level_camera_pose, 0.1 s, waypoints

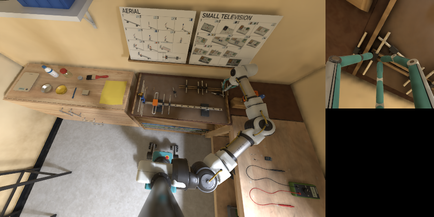R 550 854 520, 1 99 14, -99 0 10, 16, tips 0 -26 199, 7 4 199, -7 4 199. Base. Camera 932, -1 93 36, 100 1 0
R638714380501599514401500510016t500500500i500500500m500500500 B500500500

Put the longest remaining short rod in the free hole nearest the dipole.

R638720383501599514400500509016
